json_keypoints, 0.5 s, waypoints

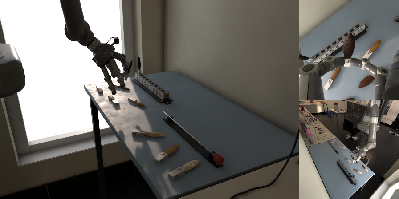R 600 308 115, 65 -24 -72, -60 -74 -30, 12, tips 0 -22 157, 30 123 159, 0 13 160, -30 121 160. Camera 130 -786 500, 43 81 -40, 88 -48 -2
{"arm": {"points": [521.8, 337.5, 201.3, 609.9, 320.5, 120.1, 590.3, 296.5, 110.4], "thumb": [0.0, -22.3, 157.4], "index": [30.3, 122.7, 158.9], "middle": [0.0, 13.5, 159.8], "ring": [-30.3, 120.9, 160.5]}}

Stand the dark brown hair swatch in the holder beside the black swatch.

{"arm": {"points": [562.4, 412.4, 184.9, 666.9, 380.9, 134.1, 659.6, 362.3, 134.5], "thumb": [0.0, -12.6, 152.7], "index": [30.3, 124.9, 157.4], "middle": [0.0, -1.5, 151.7], "ring": [-30.3, 121.1, 160.6]}}
